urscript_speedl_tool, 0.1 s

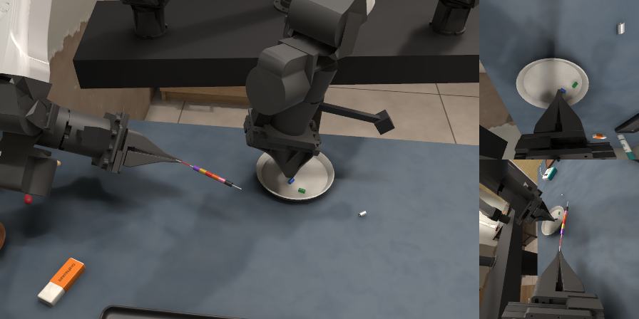R -91 454 467, 85 49 18, -27 71 -65, 0. L 82 506 493, -29 95 -4, 11 -1 -99, 0. Camera 525, 0 70 72, 100 -1 0

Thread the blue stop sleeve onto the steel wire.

speedl(in_tool([0.000, 0.000, 0.000, 0.00, 0.00, 0.00]), a=5) # right
rq_move(255) # right
speedl(in_tool([0.000, 0.000, 0.000, 0.00, 0.00, 0.00]), a=5) # left
rq_move(255) # left
